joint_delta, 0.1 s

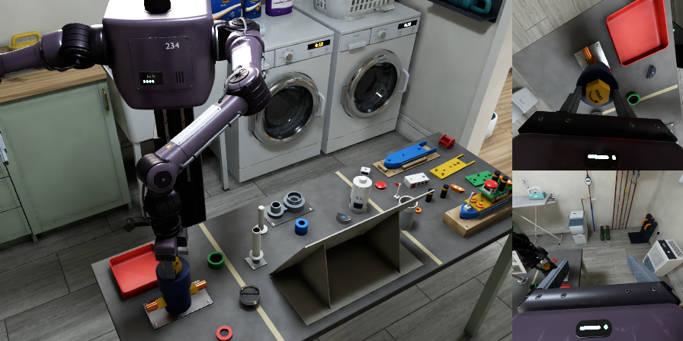R joints -25 72 56 118 -65 6 -96, 511 -384 476, 78 35 -52, 41 -91 0, 110. L joints 92 1 -116 62 -68 14 -123, 548 0 168, 0 0 -100, -99 12 0, 58. Torso joints 828. Base. Camera 1372 111 1107, -78 9 -62, 11 99 1

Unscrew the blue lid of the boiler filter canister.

L501503501506500498502500 B500500500
